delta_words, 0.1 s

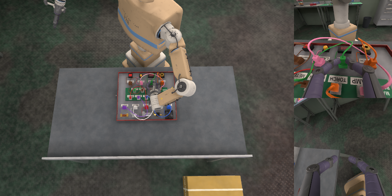R -599 1154 924, -44 80 -40, -8 41 91, 27, tips 0 -22 146, 0 22 146. L 27 1391 615, -11 51 85, 99 1 12, 8, tips 0 12 146, 0 -12 146. Base. Camera 1437, 0 94 34, 100 0 0

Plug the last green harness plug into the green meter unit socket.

R right 0 open 1i500500500 L left 1 down 8 away 1 tipaway 0 close 8t500478489i500529485
